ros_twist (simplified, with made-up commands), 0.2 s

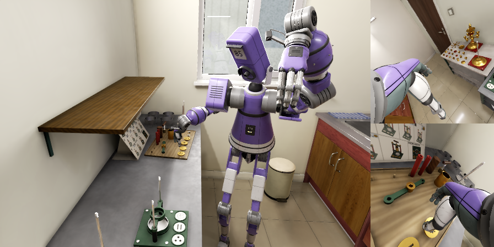R -29 -490 59, 2 3 -100, -73 -68 -4, 59, tips 15 10 125, 24 84 126, 6 84 125, -10 40 67. L 586 121 620, 0 0 -100, -100 0 0, 96, tips 15 12 123, 21 -106 124, 4 -106 125, -13 -107 122. Base. Camera 1240 104 783, -85 -36 -38, -39 92 0

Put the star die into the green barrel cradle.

right_twist: {linear: {x: -0.219, y: 0.033, z: 0.004}, angular: {x: -0.14, y: 0.08, z: -0.57}}
right_gripper: {position: 0.060}
right_thumb: {thumb_x: 0.000, thumb_y: 0.000, thumb_z: 0.000}
right_index: {index_x: 0.000, index_y: 0.000, index_z: 0.000}
right_middle: {middle_x: 0.000, middle_y: 0.000, middle_z: 0.000}
right_ring: {ring_x: 0.000, ring_y: 0.000, ring_z: 0.000}
left_twist: {linear: {x: 0.000, y: 0.000, z: 0.000}, angular: {x: 0.00, y: 0.00, z: 0.00}}
left_gripper: {position: 0.096}
left_thumb: {thumb_x: 0.000, thumb_y: 0.000, thumb_z: 0.000}
left_index: {index_x: 0.000, index_y: 0.000, index_z: 0.000}
left_middle: {middle_x: 0.000, middle_y: 0.000, middle_z: 0.000}
left_ring: {ring_x: 0.000, ring_y: 0.000, ring_z: 0.000}
cmd_vel: {linear: {x: 0.000, y: 0.000}, angular: {z: 0.00}}
